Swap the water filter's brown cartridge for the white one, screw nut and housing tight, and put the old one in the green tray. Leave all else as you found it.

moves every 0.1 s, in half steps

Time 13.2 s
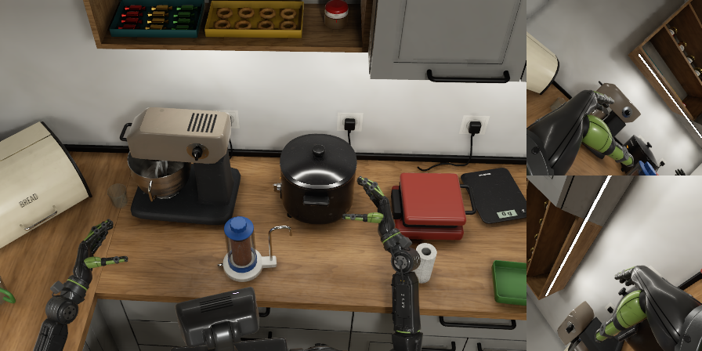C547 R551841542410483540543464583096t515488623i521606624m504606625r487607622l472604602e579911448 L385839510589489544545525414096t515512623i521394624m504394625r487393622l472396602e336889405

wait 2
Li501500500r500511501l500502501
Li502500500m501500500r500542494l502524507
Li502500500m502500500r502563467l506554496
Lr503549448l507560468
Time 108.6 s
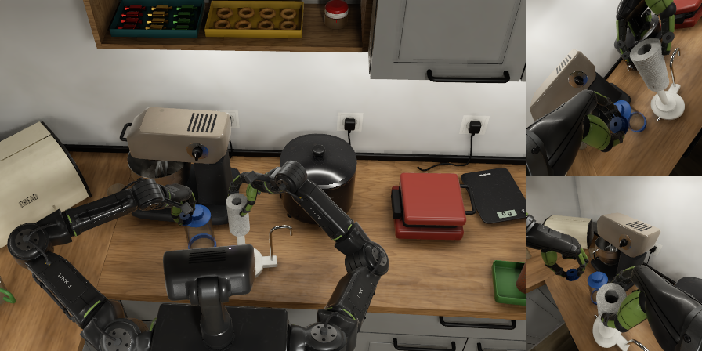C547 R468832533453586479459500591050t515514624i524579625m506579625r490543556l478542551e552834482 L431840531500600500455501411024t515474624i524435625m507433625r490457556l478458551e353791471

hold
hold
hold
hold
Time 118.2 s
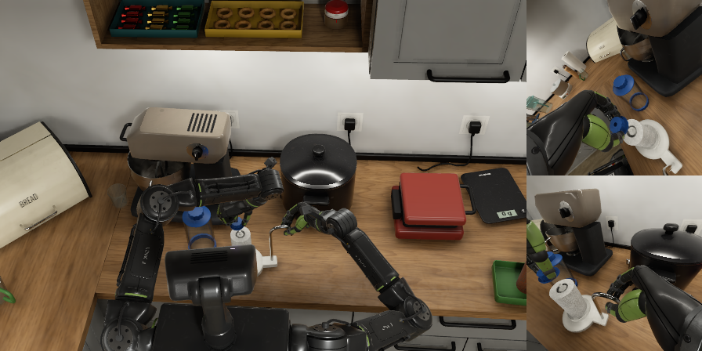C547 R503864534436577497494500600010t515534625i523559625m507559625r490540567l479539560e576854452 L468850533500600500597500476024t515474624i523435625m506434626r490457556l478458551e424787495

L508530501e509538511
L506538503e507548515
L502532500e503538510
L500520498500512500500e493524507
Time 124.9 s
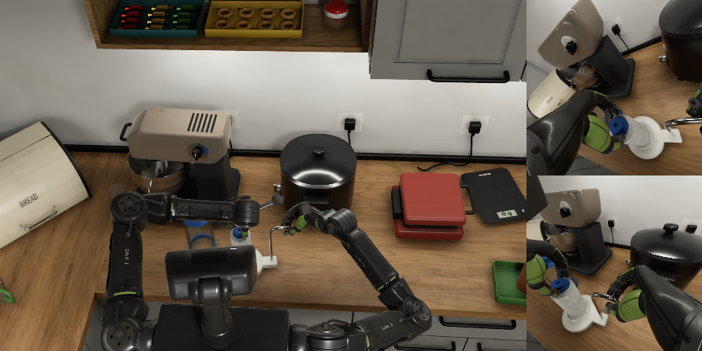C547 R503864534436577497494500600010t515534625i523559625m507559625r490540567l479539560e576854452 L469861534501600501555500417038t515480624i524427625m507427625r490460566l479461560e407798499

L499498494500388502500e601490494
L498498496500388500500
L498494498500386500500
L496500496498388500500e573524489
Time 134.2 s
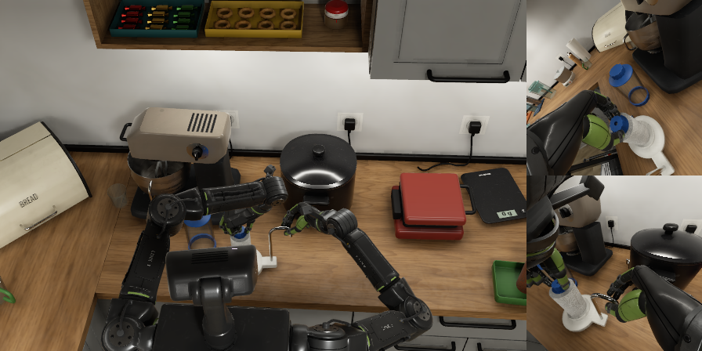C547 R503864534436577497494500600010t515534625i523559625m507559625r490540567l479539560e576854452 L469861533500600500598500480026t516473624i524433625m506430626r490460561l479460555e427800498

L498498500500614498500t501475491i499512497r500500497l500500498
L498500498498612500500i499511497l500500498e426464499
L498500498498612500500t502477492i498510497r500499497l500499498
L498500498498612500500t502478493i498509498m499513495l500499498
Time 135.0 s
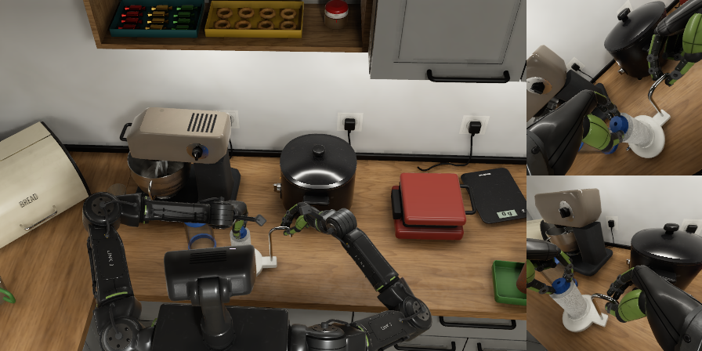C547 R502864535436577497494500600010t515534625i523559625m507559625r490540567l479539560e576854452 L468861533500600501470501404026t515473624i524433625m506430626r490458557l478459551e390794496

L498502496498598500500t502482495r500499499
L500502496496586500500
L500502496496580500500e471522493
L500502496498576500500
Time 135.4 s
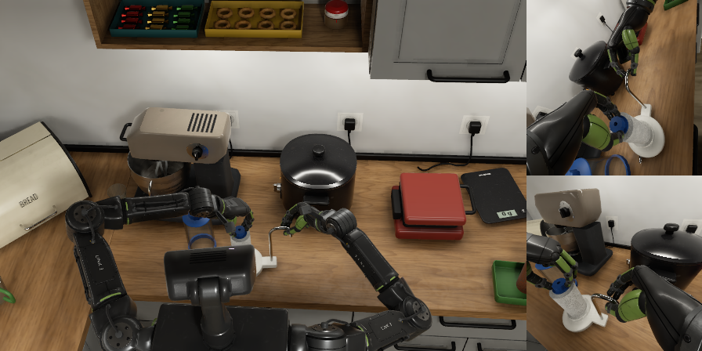C547 R502864535436577497494500600010t515534625i523559625m507559625r490540567l479539560e576854452 L468861534500600501419500441026t515473624i524433625m506430626r490457556l478458551e379798493

L500500496498572500500t502481494
L500500496498574500500e507576515
L502500496498582500500e522602520
L500500496498588500500e546598523
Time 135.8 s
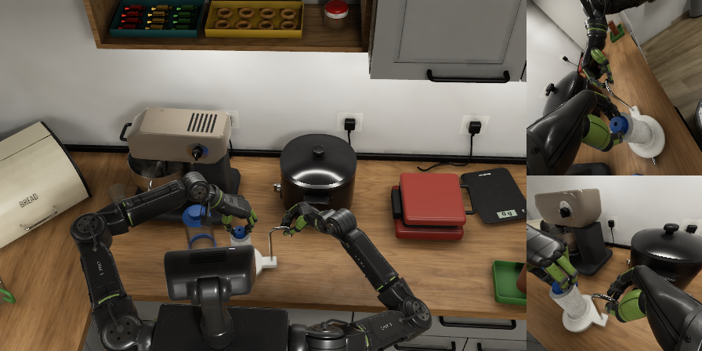C547 R502864534436577497494500600010t515534625i523559625m507559625r490540567l479539560e576854452 L468861534500600501400500495026t515473624i524434625m506431626r490457556l478458551e379812495

L500500498498596502500
L500500498498604502500
L500500496498580502500
L500498496500536500500
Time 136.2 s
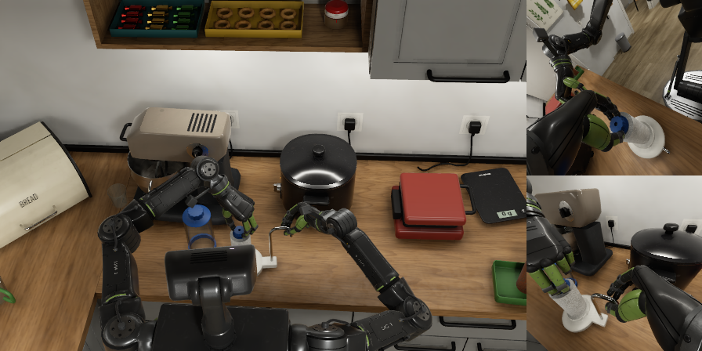C547 R503864535436577497494500600010t515534625i523559625m507559625r490540567l479539560e576854452 L469861534501600500415501553026t516473624i524434625m506431626r490457556l478458551e394821499

Lt500479494
L500498496500502502500
L500498496t500483495i499506498m500509496
Lt500485496i499505499m500508497
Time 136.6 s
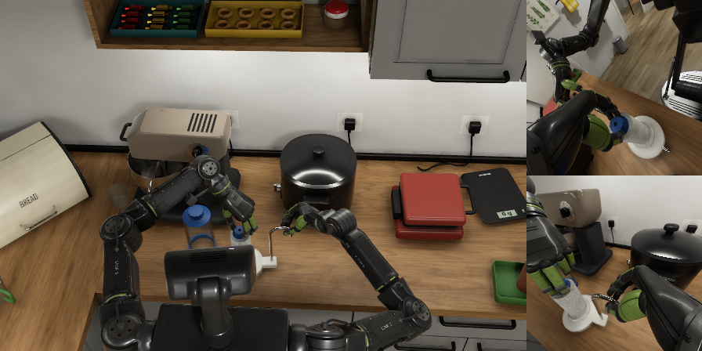C547 R502864534436577497494500600010t515534625i523559625m507559625r490540567l479539560e576854452 L469861533501600500416501554026t515474624i524434625m506431625r490457556l478458551e395821500

hold
Lt500493499i500502500m500503499
Lt500501500i500499500m500499500
Lt500502500i500497500m500497500
Lt500504500i500495500m500495500
Lt500505500i500495500r500502502l500501501
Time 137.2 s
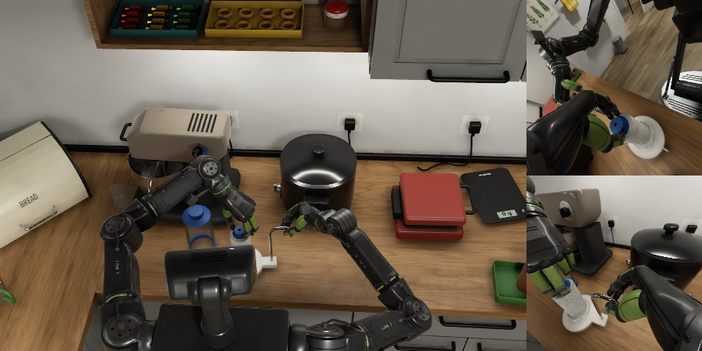C547 R503864534436577497494500600010t515534625i523559625m507559625r490540567l479539560e576854452 L469861533500600500416500554034t515478625i524430625m506427625r490458556l478458551e395821500

Lr500502506l501502505
Lt500502500i500498500r500500505l500501504
L496498498500498500500r500500503l500501503
L496498498500468500500t500499500r500500502l500500502
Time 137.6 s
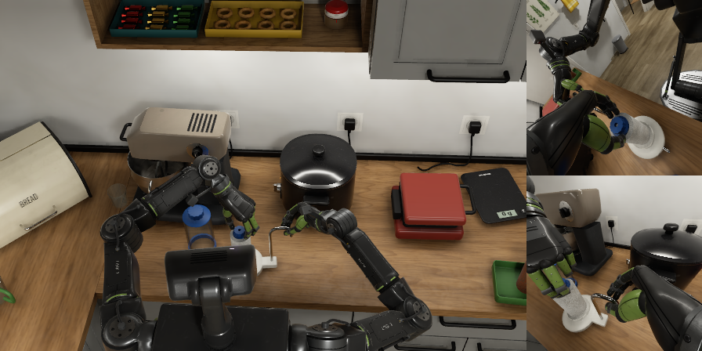C547 R503864534436577497494500600010t515534625i523559625m507559625r490540567l479539560e576854452 L469861533500600500414500551039t515481625i524427625m506426625r490459561l478460556e395821500

L498500498502428500500r500500502
L496500498502408500500r500500502l501500502
L496498496500404498500r500500502
L498496496500408498500r500500502l500500502e450474481
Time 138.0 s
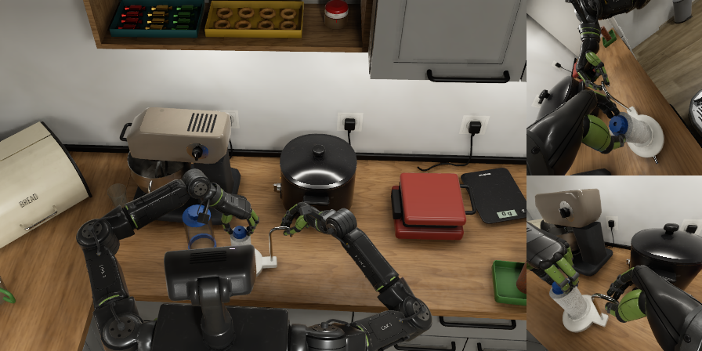C547 R502864534436577497494500600010t515534625i523559625m507559625r490540567l479539560e576854452 L468861533500600500401500488038t515480625i524427625m506426625r490459564l479460558e381820496

L500498496500414498500
L500498498500418500500r500501501
L500498498500416500500r500501501
L500496498500414500500l501501501
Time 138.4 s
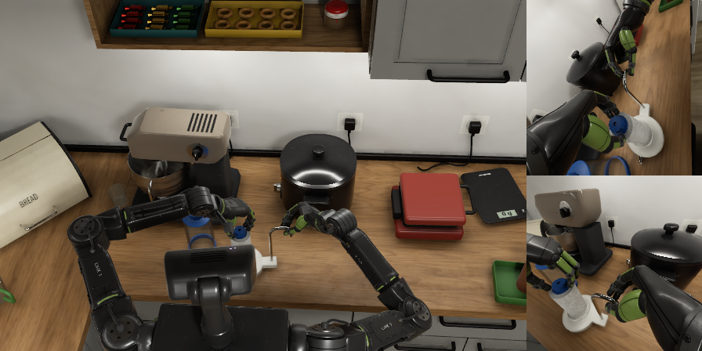C547 R503864534436577497494500600010t515534625i523559625m507559625r490540567l479539560e576853452 L468861533500600500426500432038t515480625i524427625m506426625r490460566l478460559e377814494

L500498498500410500500
L498498498502402500500
L498498500502398500500
L500498500500396500500
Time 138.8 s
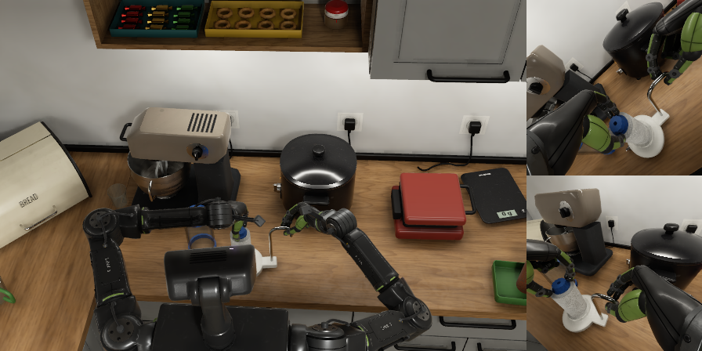C547 R503864534436577497494500600010t515534625i523559625m507559625r490540567l479539560e576853452 L468861533501600500488500401038t515480625i524427625m506426625r490460566l479461560e386812497

L500498500500396500500
L500498496500396502500e597490517
Re496506504 L498498496500396502500e602454508
L498498498500398502500e601430498
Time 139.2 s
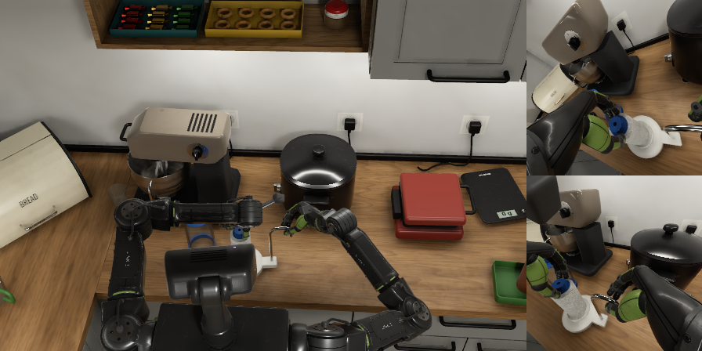C547 R503864535436577497494500600010t515534625i523559625m507559625r490540567l479539560e576853452 L469862533501600501560500420038t515480625i524427625m506426625r490460566l479461560e405808501

L496498498498396502500e600432488
L496492498500396502500e594450483
L498494498500398500500e577512493
L498496498500398500500e569530495
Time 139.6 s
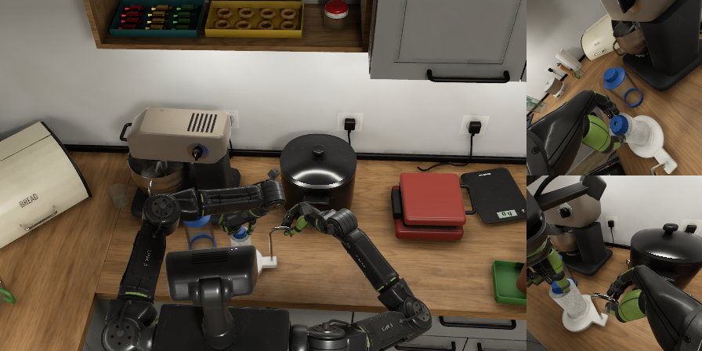C547 R503863534436577497494500600010t515534625i523559625m507559625r490540567l479539560e576854452 L469861533500600500599500484038t515480625i524427625m506426625r490460566l479461560e424800499

L494502497500398500500e567514488
L496500498500400500500e570496481
L498496498500426500500e554496481
L500494498502466500500
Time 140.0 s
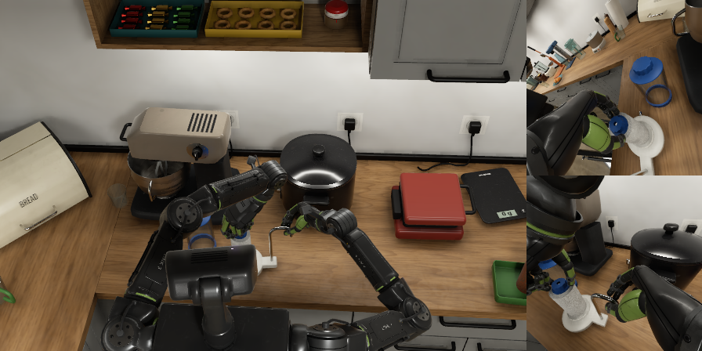C547 R503864534436577497494500600010t515534625i523559625m507559625r490540567l479539560e576854452 L469861534500600500590500544038t515480625i524427625m506426625r490460566l479461560e436800495

hold
hold
hold
hold
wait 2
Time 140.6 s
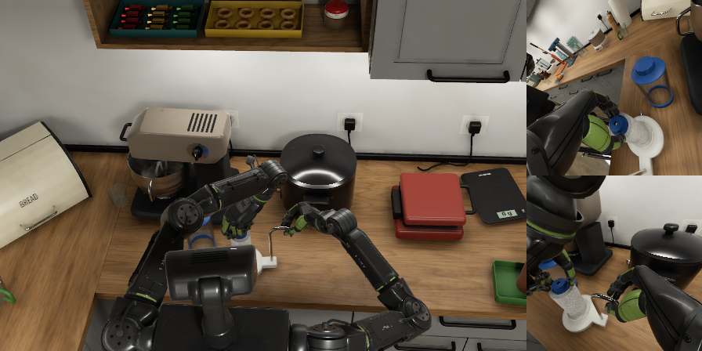C547 R503864534436577497494500600010t515534625i523559625m507559625r490540567l479539560e576854452 L469861533500600500589500545038t515480625i524427625m506426625r490460566l479461560e437800495

hold
Lt500494500i500504500m500505500
L496498496
Lt500494500i500504500m500505500
Lt500496500i500504500m500505500
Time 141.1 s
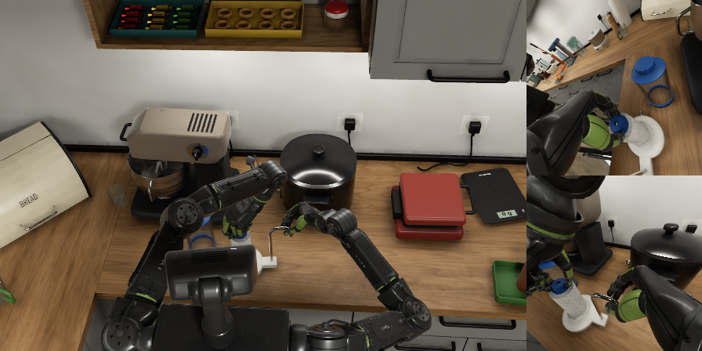C547 R503864534436577497494500600010t515534625i523559625m507559625r490540567l479539560e576854452 L469861533500600500589500545029t515475625i524431625m506430626r490460566l479461560e437800495

Lt500499499i500501500m500501499
Lt501486496i499505499m500507497r500500499l500499498
L498500498500510498500t502474491i499510497m500512495r500500497l500500497
L496500498500550500500t503471489i498512496m500515494l501500497e475498508
L496500496498590500500i498513496m500516494r500500497l501500497e450506517
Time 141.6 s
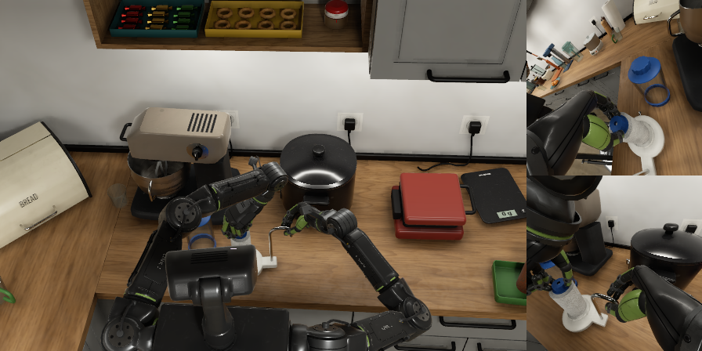C547 R503864534436577497494500600010t515534625i523559625m507559625r490540567l479539560e576854452 L469861533500600500595500531026t515472624i524433625m506430625r490460563l479461557e435800496

L496500498498608498500r500500497e432508519
L496500498500612498500t502473490r500500497l500500498e426506517
L498500498502614498500t501474491r500500497l500500498
L498500498500612498500t501475492i499512497m500515495l500499498
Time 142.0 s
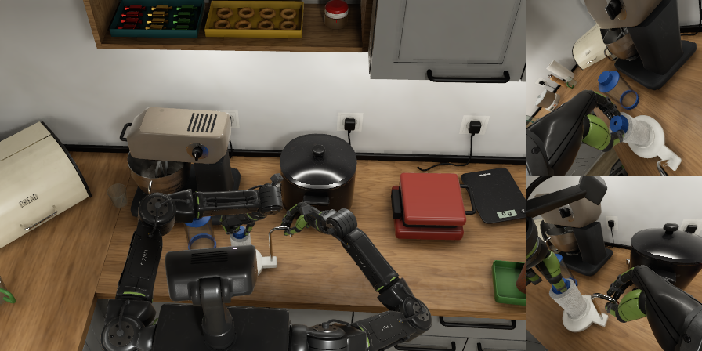C547 R503864534436577497494500600010t515534625i523559625m507559625r490540567l479539560e576854452 L469861533500600501587501451026t515472624i524433625m506430625r490460560l479461554e419799499

L498500498498612498500t501476492i499511497m500514495r500499497l500499498e416476498
L498500498498612500500t502478493i499510497l500499498
L498500498498612500500t502479493i498508497m499513495
L498502498498612498500t503480494i498508498m499512496r500499499l500499499e401500484
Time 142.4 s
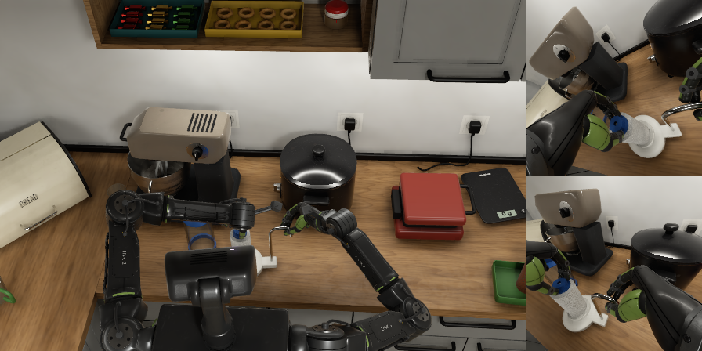C547 R503864534436577497494500600010t515534625i523559625m507559625r490540567l479539560e576854452 L469861533499600500523501403026t514473624i524433625m506430625r490460557l479459552e400796498

L498502496498612498500
L498502496498608498500t503478494i499509498m500513496r499499499l500499499
L500502496498598498500t502478493i499510497r499499499
L500502496498586500500r499498499e459516488
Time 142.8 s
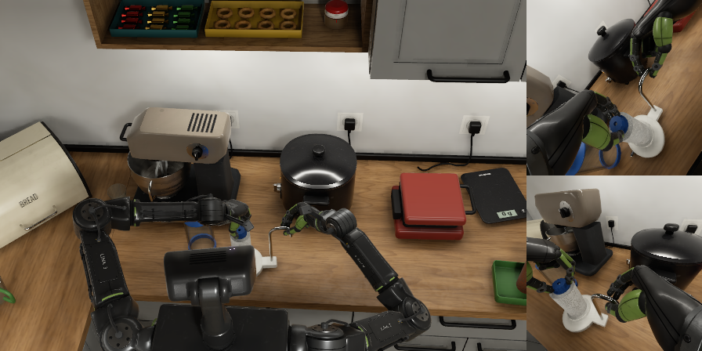C547 R502864535436577497494500600010t515534625i523559625m507559625r490540567l479539560e576854452 L468861533500600501447501415026t515472624i523433625m505430626r490458556l478458551e381799494

L500502496498580500500t502479493i499509497
L500502496498576500500
L500500496498572500500
L502500496498574500500e509570513
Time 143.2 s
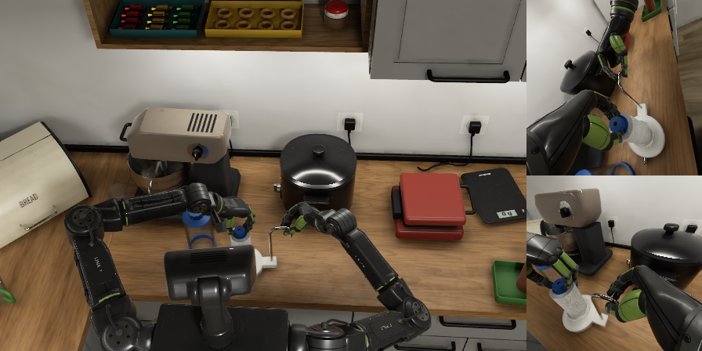C547 R502864534436577497494500600010t515534625i523559625m507559625r490540567l479539560e576854452 L468861533500600502410500457026t514473624i523433625m505430626r489457556l478458551e377803493

L502500496496582500500e522598518
L502500496498588500500e546602521
L500500496498598502500
L500500496498606502500
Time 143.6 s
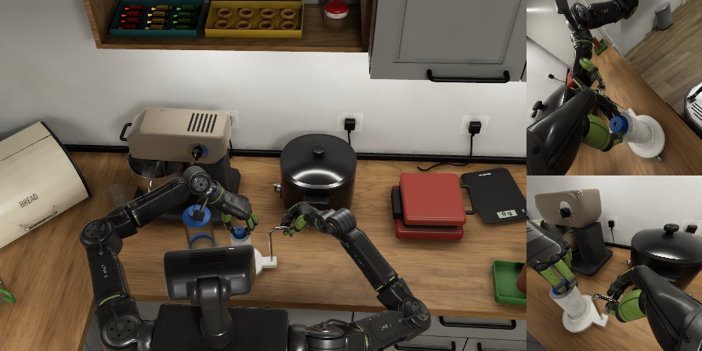C547 R502863535436577497494500600010t515534625i523559625m507559625r490540567l479539560e576854452 L468861533500600501402500520026t515473624i524433625m505431626r489457556l478458551e385821497

L502500496498580500500
L502500496500536500500
L500498496500508502500
Lt500477493
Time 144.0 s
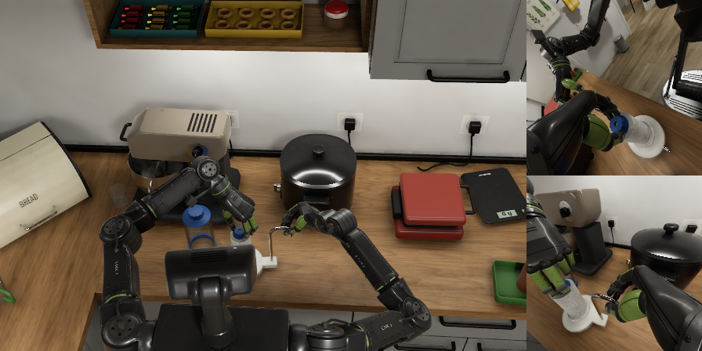C547 R503864534436577497494500600010t515534625i523559625m507559625r490540567l479539560e576854452 L469861533501600500415501553026t516473624i524433625m506431626r489457556l478458551e395822499

Lt500479494i499508498m500511496
Lt500490498i500504499m500505498
Lt500501500i500499500m500499500
Lt500502500i500497500m500497500
Lt500504500i500495500m500495500
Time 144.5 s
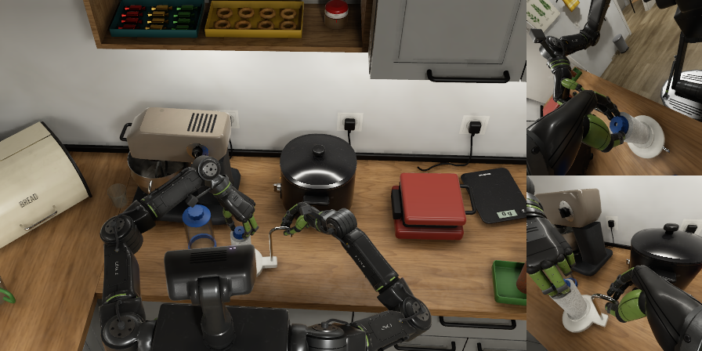C547 R503864534436577497494500600010t515534625i523559625m507559625r490540567l479539560e576854452 L469861533500600500415500553031t516476625i524431625m506429626r489457556l478458551e395822500

Lt500503500
Li500499500
hold
L496498498500498500500
L496500498500468500500
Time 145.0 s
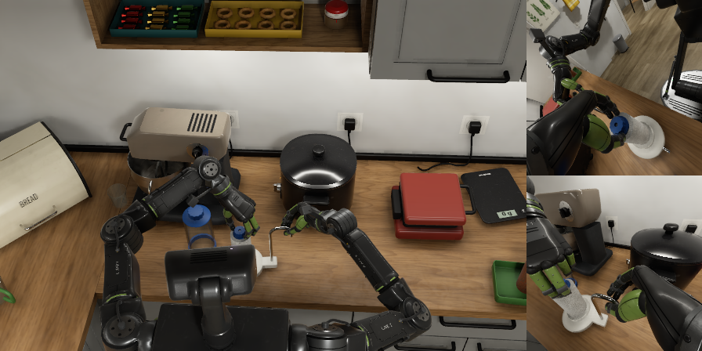C547 R503864534436577497494500600010t515534625i523559625m507559625r490540567l479539560e576854452 L469861533500600500415500552035t516478625i524429625m506426626r489457556l478458551e395822500

L496500498502424500500t500502500i500499500r500501502l500501501
L496498498502402500500
L496498496500404498500l500501501e434482477
L498498496500410498500i500499501r500500502l501501505
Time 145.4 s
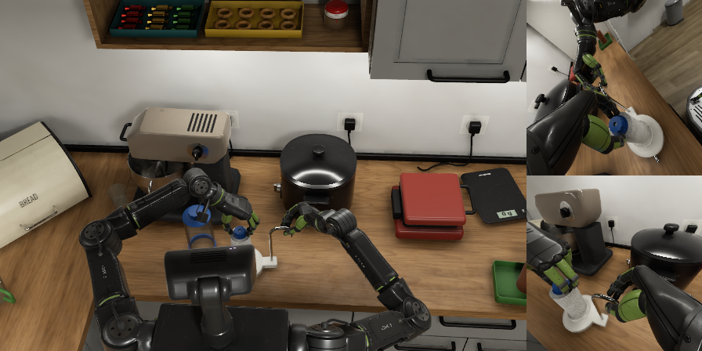C547 R502863534436577497494500600010t515534625i523559625m507559625r490540567l479539560e576854452 L468862533499600500400499493037t516480625i524429625m506426626r490458558l478459552e381821495

L500498496500414498500i500499501m501500500r500502506l501501505
L502498498500416498500l501501503
L500498498500416500500i500499500r500501505l500500502
L498498498500412500500r500500502l500500502
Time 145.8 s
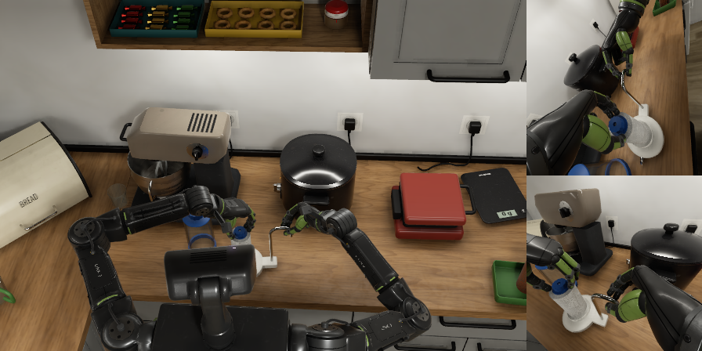C547 R503864534436577497494500600010t515534625i523559625m507559625r490540567l479539560e576854452 L469862533500600500423500436038t516480625i524427625m506426626r490460564l478460556e377815494

L500496498502408500500t499500500r500500502
L500496498502400500500l501500502
L500498500500394500500
L500498500500390500500
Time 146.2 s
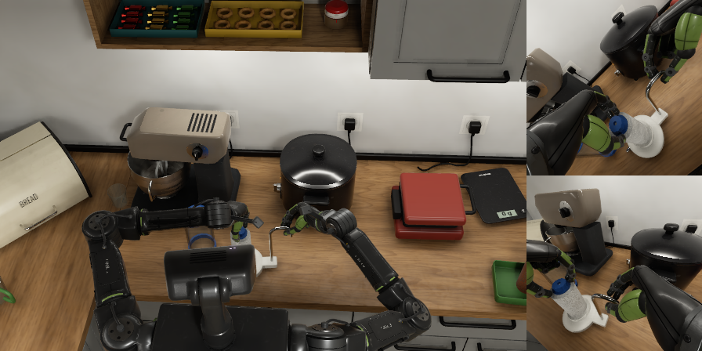C547 R502864534436577497494500600010t515534625i523559625m507559625r490540567l479539560e576854452 L469861533501600500484500401039t515480625i524427625m507426626r490460566l479460559e387814498

L500498498500388502500e602496522
L498498496500386502500e607466514
L498498496500386502500e610438505
L496498498500388502500e607432494
